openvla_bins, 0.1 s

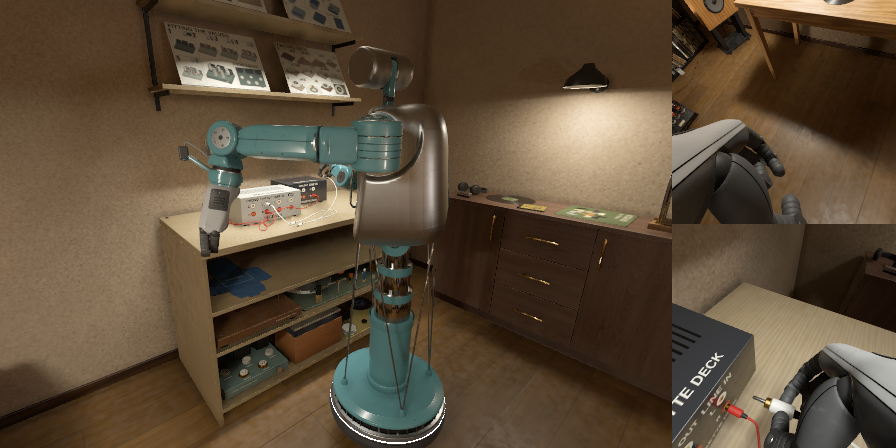R -74 -250 1840, -51 76 40, 72 12 68, 2, tips 17 34 106, 19 56 108, 7 45 63. L -268 44 702, -33 68 66, -14 -72 68, 13, tips 17 -27 106, 17 -66 108, 6 -44 74. Base. Camera 1276, 1 -96 -29

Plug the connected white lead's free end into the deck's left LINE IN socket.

127 141 134 128 128 128 0 128 130 127 128 127 127 128 128 128 128 128 128 128 128 128 34 128 128 128 128 128 128 128 128 128 128 128 128
